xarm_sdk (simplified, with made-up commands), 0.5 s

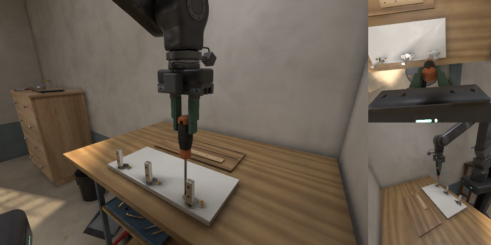R 474 -50 1006, 0 0 -100, 22 -98 0, 31. Base. Camera 248 -323 1120, 61 74 -28, 77 -64 -1
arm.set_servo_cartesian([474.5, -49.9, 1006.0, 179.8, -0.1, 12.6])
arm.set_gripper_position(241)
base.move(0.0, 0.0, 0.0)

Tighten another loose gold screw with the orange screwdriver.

arm.set_servo_cartesian([473.8, -51.0, 1004.4, 180.0, -0.1, -56.4])
arm.set_gripper_position(174)
base.move(-0.2, -0.1, 0.0)
